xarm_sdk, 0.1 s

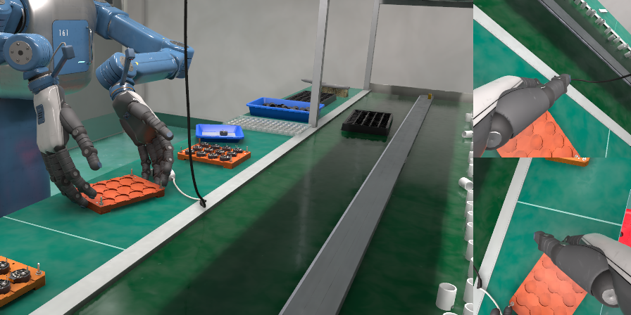R 707 -517 854, 47 66 -59, 4 -68 -73, 28, tips 98 125 123, 43 165 166, 8 183 172, -27 173 164, -61 140 145. L 732 -464 852, 19 -87 -45, -72 -44 54, 25, tips 97 -124 123, 43 -165 166, 8 -177 176, -27 -174 164, -63 -146 142. Camera 1416 -1419 1196, -37 88 -28, 91 40 5
right.set_servo_cartesian([707.3, -516.8, 853.9, -128.9, -20.7, -20.0])
right.set_gripper_position(172)
right.move_thumb(97.6, 124.9, 123.0)
right.move_index(43.2, 164.7, 166.5)
right.move_middle(8.4, 182.7, 172.3)
right.move_ring(-27.3, 172.5, 164.4)
right.move_little(-60.6, 140.1, 145.4)
left.set_servo_cartesian([731.9, -464.2, 852.3, 129.8, -45.8, -18.3])
left.set_gripper_position(157)
left.move_thumb(97.5, -124.4, 123.1)
left.move_index(42.8, -164.8, 166.5)
left.move_middle(7.7, -176.9, 176.1)
left.move_ring(-27.4, -174.4, 163.7)
left.move_little(-63.0, -146.0, 141.8)

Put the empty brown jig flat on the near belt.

right.set_servo_cartesian([711.1, -509.4, 854.6, -125.7, -21.2, -20.1])
right.set_gripper_position(162)
right.move_index(43.2, 164.9, 166.4)
right.move_middle(9.4, 178.8, 175.3)
right.move_ring(-26.3, 164.1, 169.0)
right.move_little(-60.6, 139.4, 145.6)
left.set_servo_cartesian([728.0, -472.1, 853.8, 125.5, -45.1, -15.4])
left.set_gripper_position(155)
left.move_thumb(97.2, -125.0, 123.4)
left.move_middle(7.6, -176.7, 176.2)
left.move_ring(-32.9, -162.9, 169.2)
left.move_little(-60.6, -137.5, 146.3)
